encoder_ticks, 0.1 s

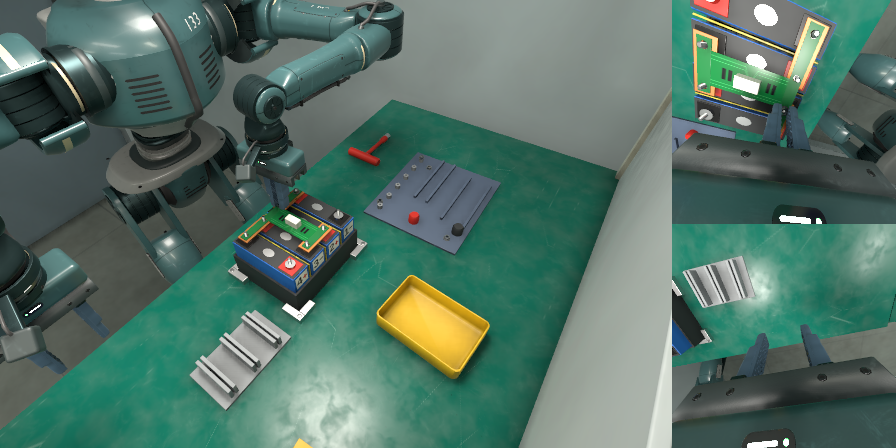R joints 101 75 -89 110 -84 99 -150, 400 -372 992, 0 0 -100, 8 -100 0, 46. L joints 91 18 -91 111 -89 89 -166, 351 3 925, -1 0 -100, -98 -18 1, 9. Torso joints 357. Base. Camera 791 -312 1425, -47 49 -73, 76 65 -4
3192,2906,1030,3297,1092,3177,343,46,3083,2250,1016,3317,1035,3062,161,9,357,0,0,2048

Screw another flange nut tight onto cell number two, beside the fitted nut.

3192,2906,1030,3297,1092,3177,342,46,3083,2250,1016,3317,1036,3062,162,24,357,0,0,2048
